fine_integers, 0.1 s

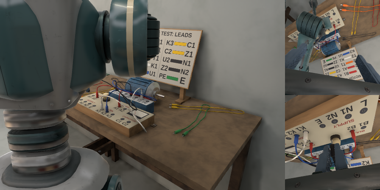R 457 49 133, 38 -53 -76, 79 62 -4, 11. L 420 182 401, 32 -42 -85, 95 19 26, 110. Base. Camera -429 -255 456, 93 4 -37, 4 -100 0
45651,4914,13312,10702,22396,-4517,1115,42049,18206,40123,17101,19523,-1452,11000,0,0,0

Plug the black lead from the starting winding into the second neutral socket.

46729,5458,9912,11228,22068,-4291,14,42048,18168,40098,17105,19521,-1452,11000,5,11,0
